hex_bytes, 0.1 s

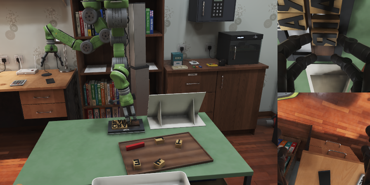R -666 413 1770, -4 99 -12, -91 -9 -40, 126, tips 18 -74 147, 18 74 147, -18 74 147, -18 -74 147. L -51 573 1152, 21 98 2, -8 0 100, 36, tips 18 27 147, 18 -25 147, -18 -19 145, -18 20 145. Base. Camera 619, -1 35 94, 100 2 0

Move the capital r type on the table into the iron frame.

80080080080080080000080080080080080080080080080080080080080780581D800800800D5E800800800800800800800800800800800800800800800
